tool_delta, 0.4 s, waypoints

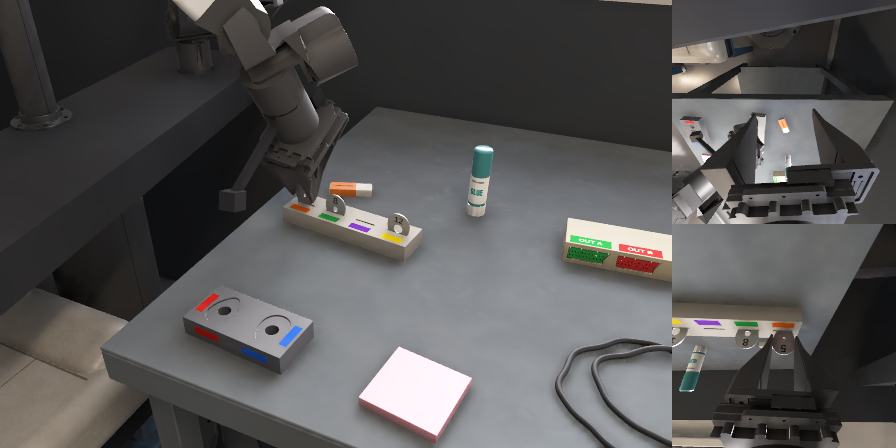R -48 370 680, 26 83 49, -83 -6 55, 29. L -140 207 826, 3 100 -2, 33 1 94, 75. Camera 1193, -1 53 85, 100 1 0

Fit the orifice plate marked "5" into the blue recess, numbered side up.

R487494460504510500499
